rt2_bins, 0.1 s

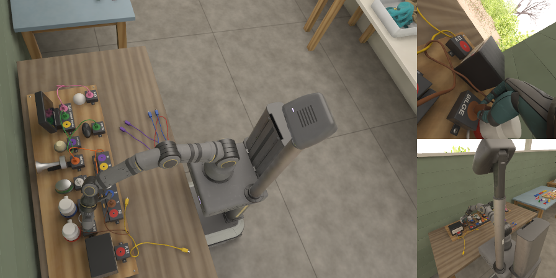R 658 95 67, 21 -5 -98, 26 97 1, 3, tips 9 27 104, 14 48 105, 6 37 52. Base. Camera 539 504 1556, -29 -40 -87, -93 31 17

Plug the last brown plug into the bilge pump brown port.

0 128 128 127 129 128 127 255 128 128 128 128 128 128 128 128 128 128 128 128
